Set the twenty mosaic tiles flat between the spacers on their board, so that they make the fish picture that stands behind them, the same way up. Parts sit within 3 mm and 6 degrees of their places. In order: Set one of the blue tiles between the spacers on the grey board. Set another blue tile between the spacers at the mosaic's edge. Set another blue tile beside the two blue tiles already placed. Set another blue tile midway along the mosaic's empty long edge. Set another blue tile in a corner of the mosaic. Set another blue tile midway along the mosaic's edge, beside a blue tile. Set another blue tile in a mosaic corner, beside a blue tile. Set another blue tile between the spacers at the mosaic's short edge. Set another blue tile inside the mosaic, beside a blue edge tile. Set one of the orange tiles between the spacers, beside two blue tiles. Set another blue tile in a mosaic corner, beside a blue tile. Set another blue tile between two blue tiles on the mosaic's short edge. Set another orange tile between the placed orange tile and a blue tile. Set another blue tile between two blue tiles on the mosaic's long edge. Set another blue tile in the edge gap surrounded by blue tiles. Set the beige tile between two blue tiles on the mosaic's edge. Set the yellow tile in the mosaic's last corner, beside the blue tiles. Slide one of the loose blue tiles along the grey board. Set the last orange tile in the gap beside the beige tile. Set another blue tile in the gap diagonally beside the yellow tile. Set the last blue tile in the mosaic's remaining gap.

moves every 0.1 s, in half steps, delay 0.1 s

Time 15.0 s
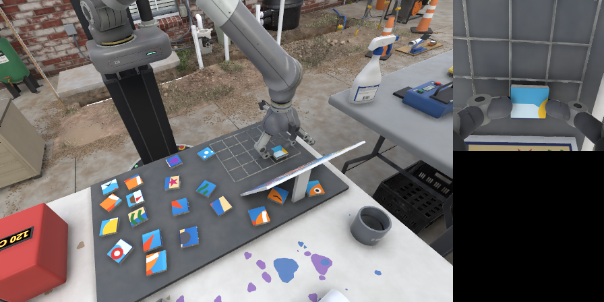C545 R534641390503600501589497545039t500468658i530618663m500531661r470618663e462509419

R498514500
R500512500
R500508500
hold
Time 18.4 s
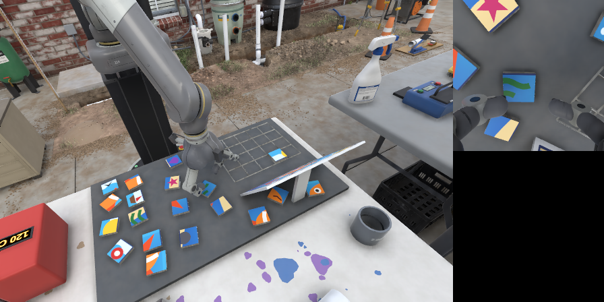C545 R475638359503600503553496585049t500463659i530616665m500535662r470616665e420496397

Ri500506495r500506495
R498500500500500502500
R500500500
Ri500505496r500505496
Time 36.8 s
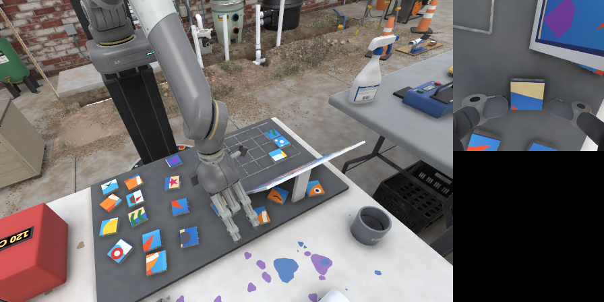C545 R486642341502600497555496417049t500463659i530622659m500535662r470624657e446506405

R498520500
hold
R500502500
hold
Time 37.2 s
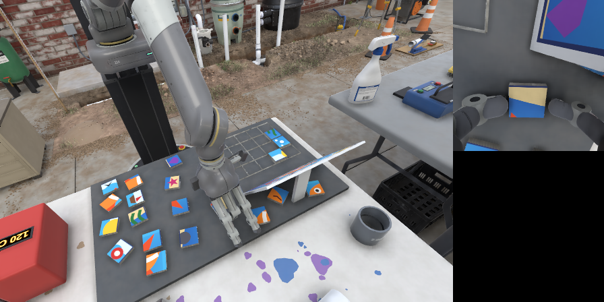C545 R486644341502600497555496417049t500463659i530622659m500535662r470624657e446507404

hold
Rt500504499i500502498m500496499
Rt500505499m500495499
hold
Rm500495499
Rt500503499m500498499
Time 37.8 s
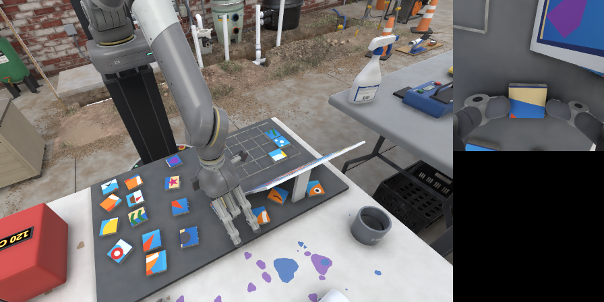C545 R486644341502600497555496417041t500467659i530621660m500531661r470624657e446507404

Rt500504499i500501499m500498499r500497503
Ri500499500m500498499r500495505
Ri500499501
hold
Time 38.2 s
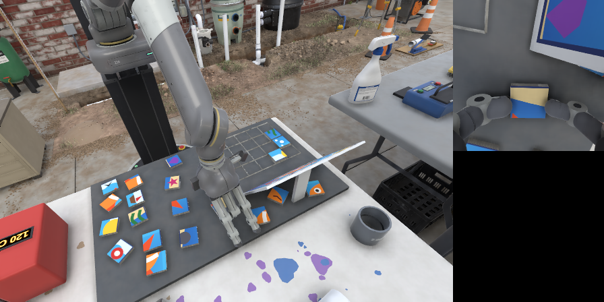C545 R486644341502600497555496417039t500468658i530618663m500531660r470621660e446507404

Ri500502499
hold
hold
R500484502i500498501r500499501
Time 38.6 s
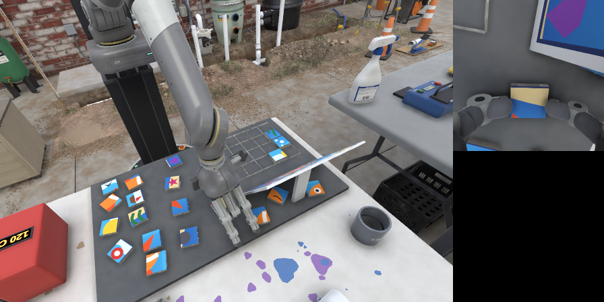C545 R486644341502600497555496417039t500468658i530619662m500531660r470620662e446507404

R497470503i500497502
R487470511i500496503
R472480522500498500500
R454484538500496500500
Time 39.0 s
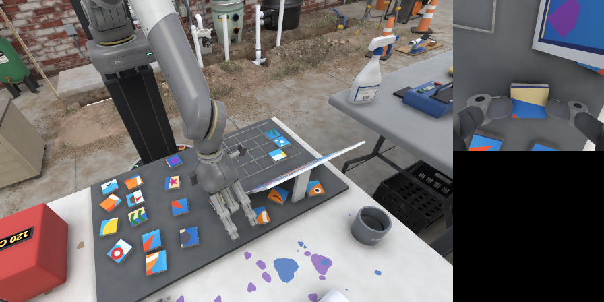C545 R485640343502600496556496417039t500468658i530616664m500531661r470619662e445503406

R439484555500494500500
R434484577502488500500
R435486591502482500500
R445488600500478502500
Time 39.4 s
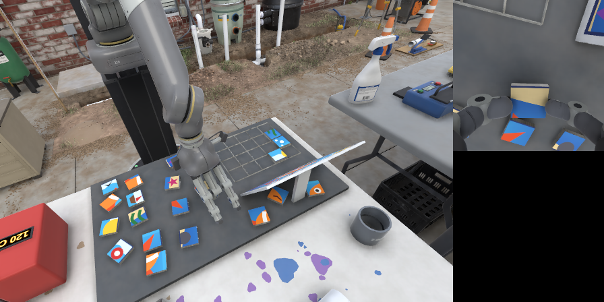C545 R470636357503600496562495422039t500468658i530614665m500531661r470619662e436486411

R463490608500472502500
R493496614502464500500
R516500611502460500500
R542502605502454500500
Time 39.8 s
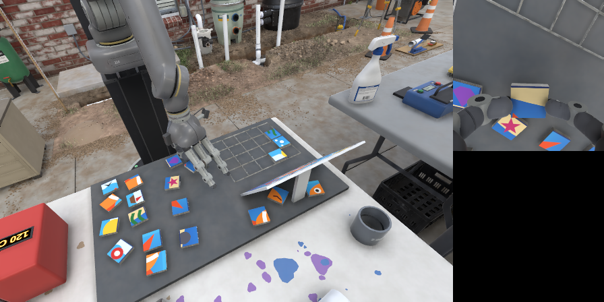C545 R464634378504600496576495436039t500468658i530614665m500531661r470619662e434478417

R563504598502450500500
R576508586500444500500
R584510576500438500500
R592510570502432500500
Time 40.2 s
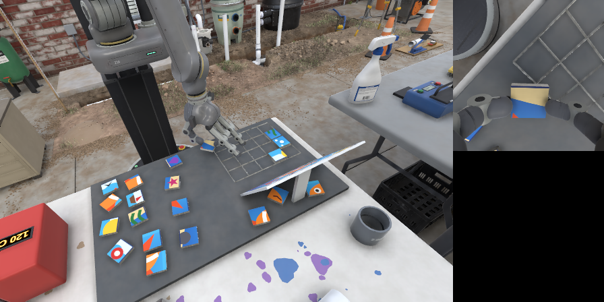C545 R477635400505600498595494470039t500468658i530614665m500531661r470619662e441476425

R594512562502430499500
R585512549500434498500
R569512539500444498500e530526505
R549512526500460498500
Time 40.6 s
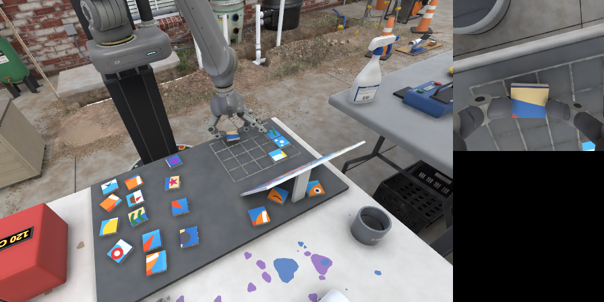C545 R497638414505600501597495523039t500468658i530614665m500531661r470619662e450481428

R531510516500472498500
R513506505500486498500
hold
hold
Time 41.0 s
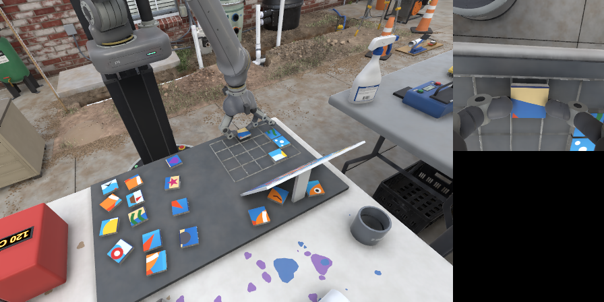C545 R505640418505600503589494545039t500468658i530614665m500531661r470619662e454485428

R500510502
R500518502500500498500
R500518500
R500510500
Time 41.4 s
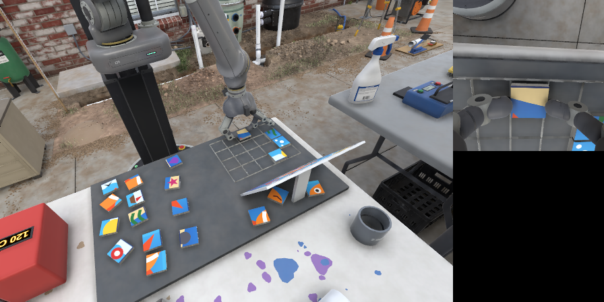C545 R505643419506600503589493545039t500468658i530614665m500531661r470619662e454487427

R500504500
hold
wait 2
Rt500501499m500498499
Rt500501500m500499500
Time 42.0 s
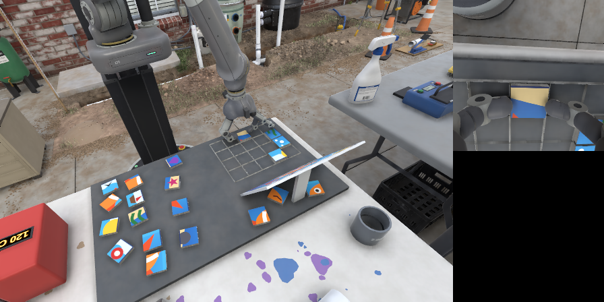C545 R505644419506600503589493545039t500468658i530614665m500531661r470619662e455488427

Rt500498500m500502500
hold
Rt500497500i500501499r500501499
Rt500498500i500506496r500503497
Ri500508494r500505496
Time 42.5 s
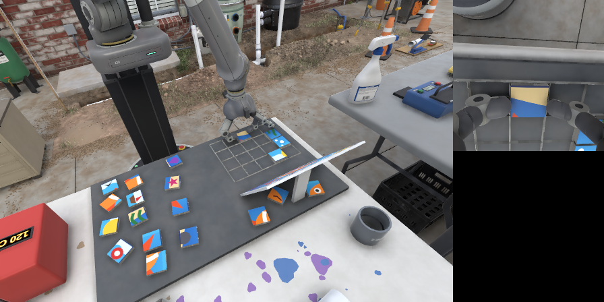C545 R505644419506600503589493545043t500466658i530616664m500533661r470618663e455488427

Ri500507494r500505496
Ri500504496m500499500
Ri500503497r500504496
Ri500503497r500503497
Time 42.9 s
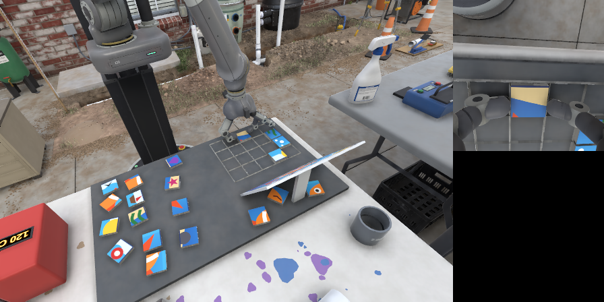C545 R505644419506600503589493545043t500466658i530620661m500532661r470622659e455488427

R500492500t500497501i500503497m500503501
R500476500i500503497
R491470496500498502500t500497501i500503497
R476474490i500503497
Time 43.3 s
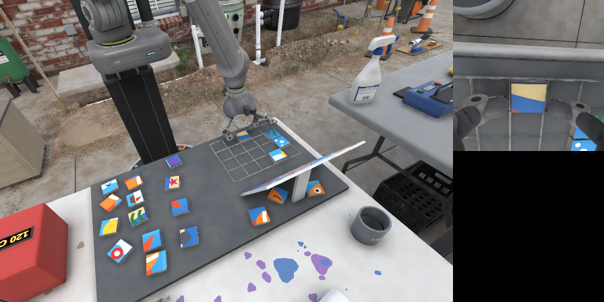C545 R505641418506600503589493545047t500464659i530618662m500534661r470625657e454486428

R456480479i500503497
R432480467500498500500i500503497
R409482459500496500500
R396486452500496502500i500505496
